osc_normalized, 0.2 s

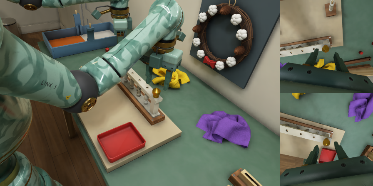R 483 -166 182, 0 0 -100, 29 -96 0, 50. L 538 91 186, 0 -1 -100, 57 82 0, 51. Base. Camera 73 -492 561, 55 54 -63, 73 -68 5

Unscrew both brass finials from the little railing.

[-0.002, 0.000, -0.003, 0.000, 0.000, 0.000, 0.09, -0.001, -0.004, 0.003, 0.000, 0.000, 0.000, 0.07, 0.000, 0.000, 0.000]
